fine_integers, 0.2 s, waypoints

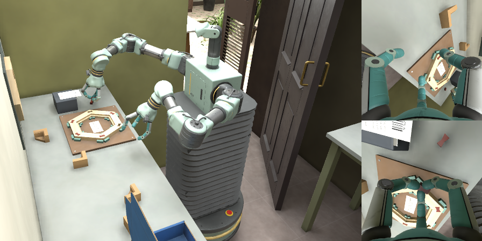R 572 -312 82, 24 -6 -97, -93 28 -25, 9, tips 0 -13 131, 10 4 132, -12 5 132. L 487 96 120, 57 -15 -81, 82 5 57, 83, tips 0 49 146, 43 -25 146, -43 -25 147. Base. Camera 900 1310 1013, -40 -74 -55, -89 45 5
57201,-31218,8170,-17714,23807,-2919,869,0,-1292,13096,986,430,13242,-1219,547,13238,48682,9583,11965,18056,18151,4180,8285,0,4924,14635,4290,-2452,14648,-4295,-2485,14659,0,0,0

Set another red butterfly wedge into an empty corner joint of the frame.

59698,-28220,6786,-19824,22661,-2092,0,0,-1092,13096,81,124,12638,-328,427,12736,48699,9604,11954,18053,18145,4178,8234,0,4963,14595,4297,-2464,14652,-4274,-2467,14656,-2,0,-1
